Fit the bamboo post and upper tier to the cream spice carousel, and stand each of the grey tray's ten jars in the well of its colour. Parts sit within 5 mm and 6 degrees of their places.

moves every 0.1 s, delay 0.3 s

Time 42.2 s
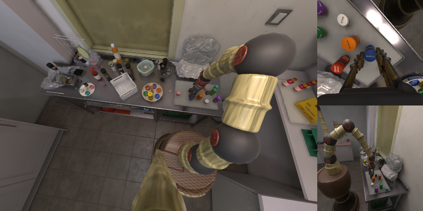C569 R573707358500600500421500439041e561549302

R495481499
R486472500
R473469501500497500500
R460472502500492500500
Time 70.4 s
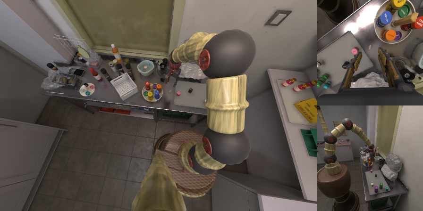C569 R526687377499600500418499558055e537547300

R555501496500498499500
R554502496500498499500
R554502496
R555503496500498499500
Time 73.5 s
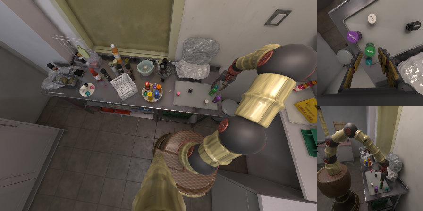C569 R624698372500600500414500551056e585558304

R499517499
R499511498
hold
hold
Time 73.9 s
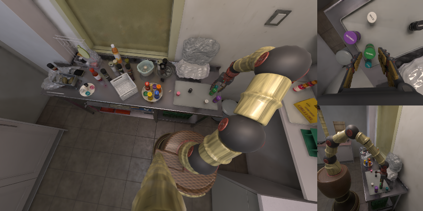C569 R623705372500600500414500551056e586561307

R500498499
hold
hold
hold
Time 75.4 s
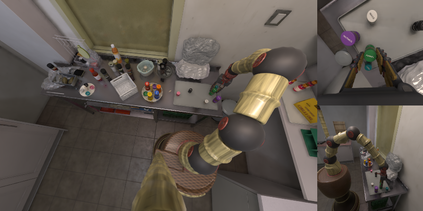C569 R623708372500600500414500551041e587563308

R500493499
R497487499
R486482499
R471480499
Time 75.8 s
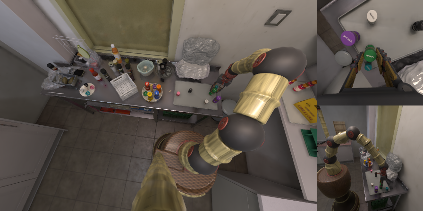C569 R623708372500600500414500551040e587563308

R459480499
R451480499
R448482498500499500500
R447482499500498501500
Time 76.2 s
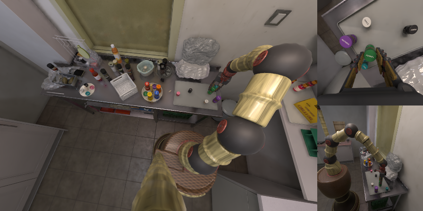C569 R615701372500600500414500551040e582558305

R448483499500498501500
R449483499500498501500
R448484498500497501500
R448484498500496501500
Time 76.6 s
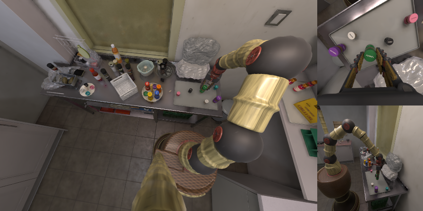C569 R593694372501600500413501550040e570551301

R448484498500495501500
R448483498500495501500
R449483499500495501500
R449484499499495501500
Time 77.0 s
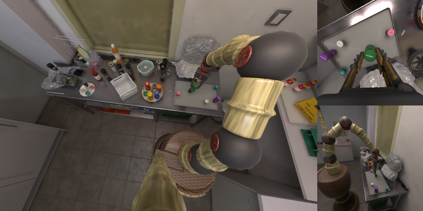C569 R571687371501600500411501545040e559545297

R449484499500495501500
R448483499500495501500
R448483498500495501500
R448483499500496501500
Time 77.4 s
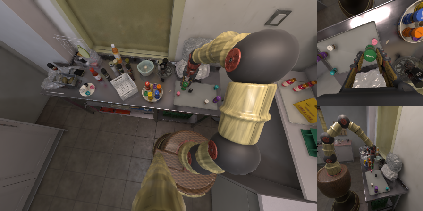C569 R549681371501600500408501539040e549542293

R448484499500496501500
R449483499500495501500
R449483499500495501500
R448483499500495502500
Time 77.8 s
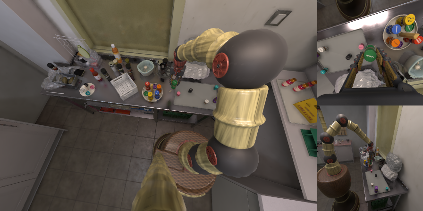C569 R526675371501600500405501533040e540539290

R448484499500495501500
R448484499500495501500
R448484499500495501500
R449487499500496501500
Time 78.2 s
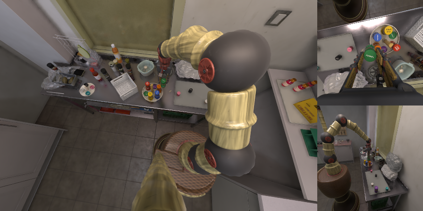C569 R504668370501600500403501526040e533539288

R450495499500496501500
R454507498500497501500
R466525498500497501500
R478539499
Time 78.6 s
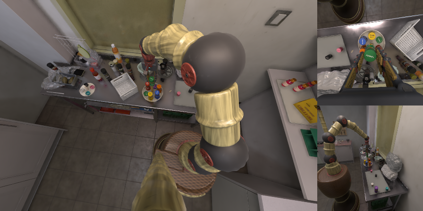C569 R481663370501600500402501519040e524540288

R490548499500499501500
R498550499
R502547498501499501500
R503539498
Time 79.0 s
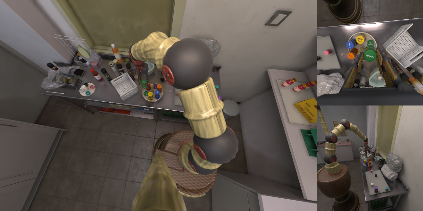C569 R468676370501600500401501515040e515546294

R503526498
R502515499
R501506500
hold
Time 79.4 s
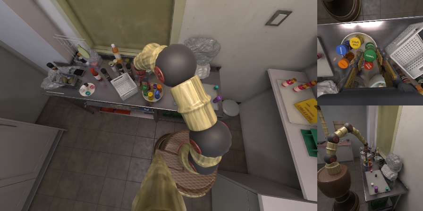C569 R468695369500600500401500514040e510555301

hold
hold
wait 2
R501498498
R502498498
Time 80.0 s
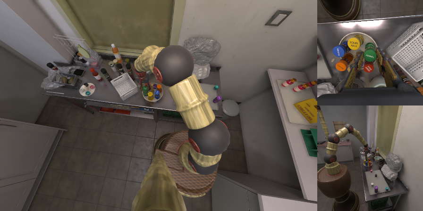C569 R468698370500600500401500514040e509558303

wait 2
R501497499
hold
R501498499
R501500499
R501502499
R501503500
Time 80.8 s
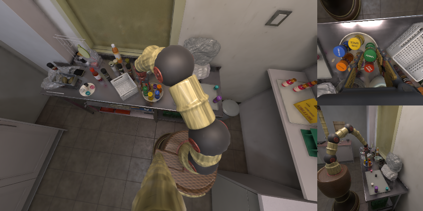C569 R468698369500600500401500514040e509557303

R501504500
R501504499
R500504498
R500503499
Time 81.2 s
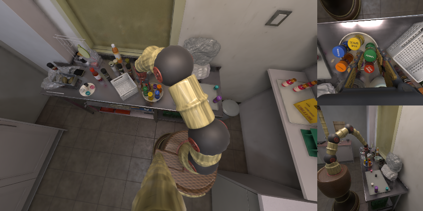C569 R468700370500600500401500514040e509558303

R501503499
R501503499
hold
hold
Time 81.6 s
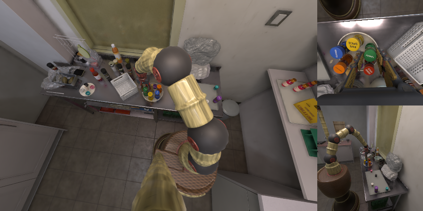C569 R468702370500600500401500514040e508560304

hold
R501499498500500500515
hold
hold
hold
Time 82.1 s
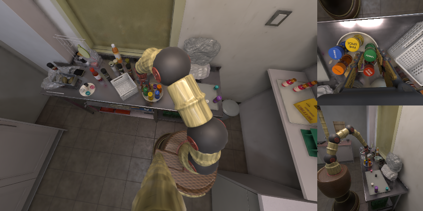C569 R468704370500600500401500514040e508561305

hold
hold
R501495499
R501490499
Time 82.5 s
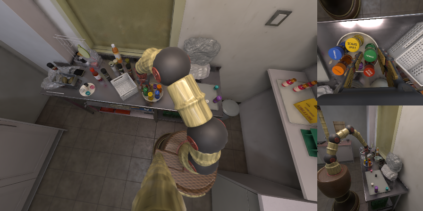C569 R468704370500600500401500514055e508561305

R501482499
R500471499
R501460499
R502452498
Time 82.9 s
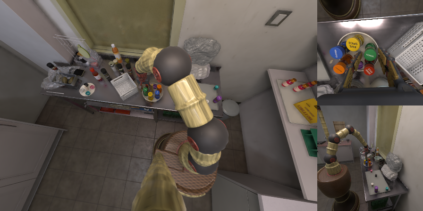C569 R469702370500600500401500514056e509560304

R509452498500501500500
R521460497
R535473495499502500500
R546486494499503500500
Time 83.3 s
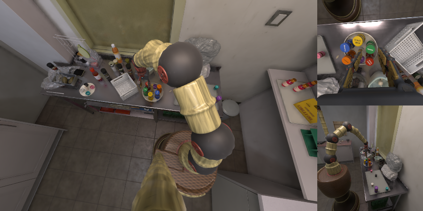C569 R469684370500600501401499515056e512552298

R552496493500503499500
R553502493500504499500
R553504492500505499500
R553505493500506499500
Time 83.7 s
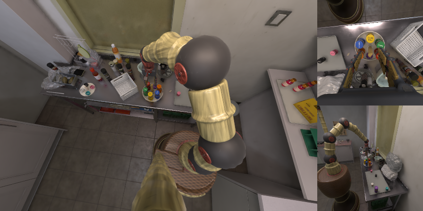C569 R485675368499600500402499518056e522544292

R553505492500506499500
R553505492500506499500
R553504492500506499500
R553504493500506499500
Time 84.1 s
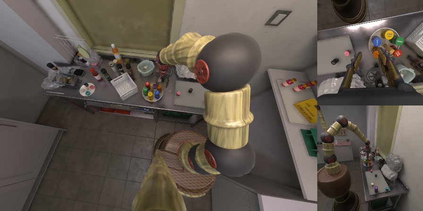C569 R507678366500600500403499526056e531541289

R554505493500506499500
R554505493500506499500
R553505493500506499500
R553505493500506499500
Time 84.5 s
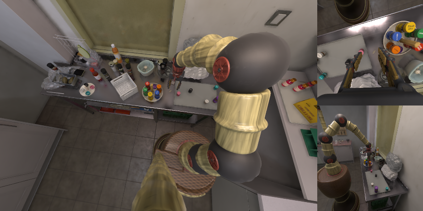C569 R530680363499600500406499534056e540539287

R553505493500506499500
R553505493500506499500
R553505493500506499500
R554505493500506499500
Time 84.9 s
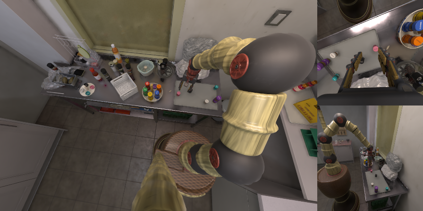C569 R552683361499600500409499542056e549539287

R554505493500506499500
R553505493500506499500
R553505493500505499500
R554505494500505499500
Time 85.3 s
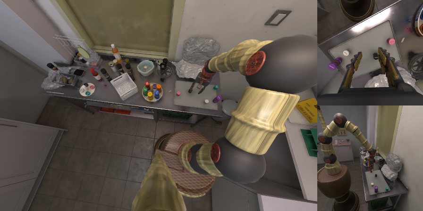C569 R575686358499600500414499550055e558540287

R554505494500504499500
R553506494500503498500
R553507493500502498500
R552507494500502499500
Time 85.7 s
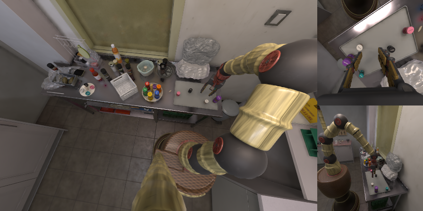C569 R597689356499600500418499557056e568543289

R548508494
R540509495
R528509497
R513509499
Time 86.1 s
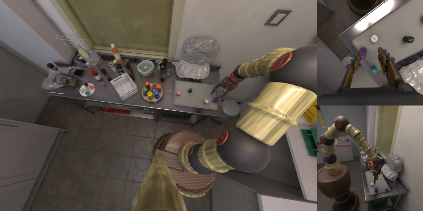C569 R620692353499600500420499560056e579547291

R502508499
hold
hold
hold
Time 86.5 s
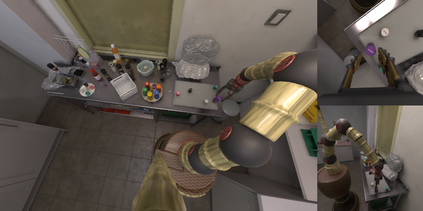C569 R629697352499600500420499560056e586552293

hold
hold
hold
hold
R498499500
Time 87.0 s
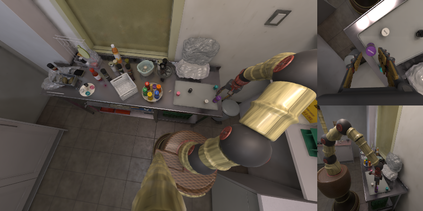C569 R629697352500600500420500560056e587552293

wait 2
R499498499
hold
R499499499
R498502499
R498507500
R498515500
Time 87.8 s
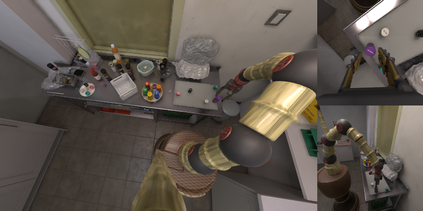C569 R629698353500600500420500560056e587552293

R499521500
R499519499
R499512499
hold
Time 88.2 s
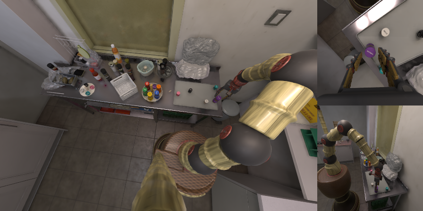C569 R629701353500600500420500560055e588554295

hold
R499498499
hold
hold
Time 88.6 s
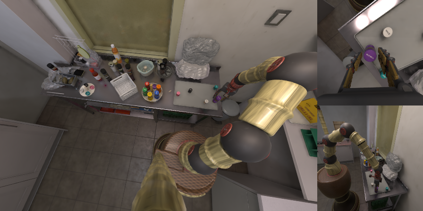C569 R628708353500600500420500560056e589558297

hold
hold
R499498499500500500479
hold
hold
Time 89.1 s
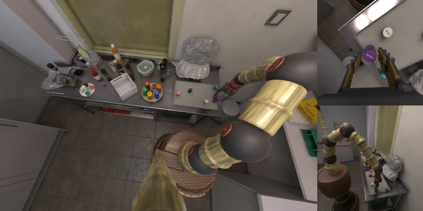C569 R629708353500600500420500560056e589558298

hold
hold
hold
hold
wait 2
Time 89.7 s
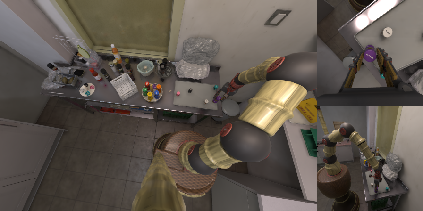C569 R629708353500600500420500560041e589558298

hold
R499496499
R499491499
R499482500
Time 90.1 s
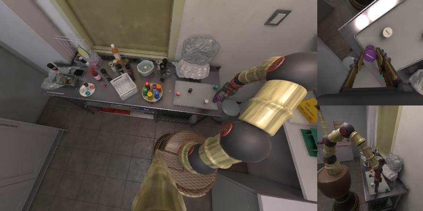C569 R629708353500600500420500560040e589558298

R498471500
R491465502
R477465506
R462472509500501500500
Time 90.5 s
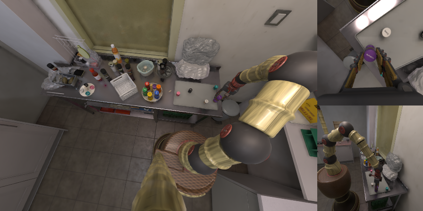C569 R628703352500600500420500560040e588556296

R453480511500502500500
R449485513500503500500
R448488513500504501500
R448489513500506501500
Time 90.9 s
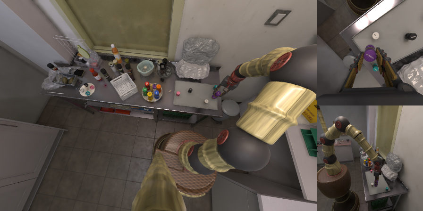C569 R617690356501600500420500560040e580548292

R448489513500508501500
R448489513500509501500
R448489512500509501500
R449489513500509501500
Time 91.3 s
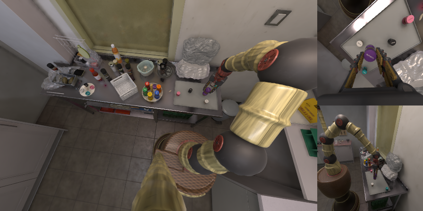C569 R595686362501600500425501566040e569544291

R449489513500510501500
R449489513501510501500
R449489513501509501500
R449489513500509501500
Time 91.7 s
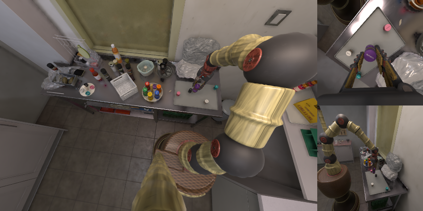C569 R573681367501600500435501576040e559542291

R449489513500510501500
R449489514500510501500
R449489513500510501500
R449489513501510501500
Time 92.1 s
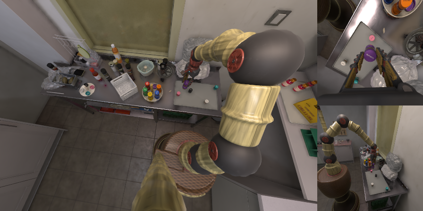C569 R551677373501600500446501584040e550541292

R449489513501509501500
R449490513501509501500
R449492513500509501500
R449496513500509501500
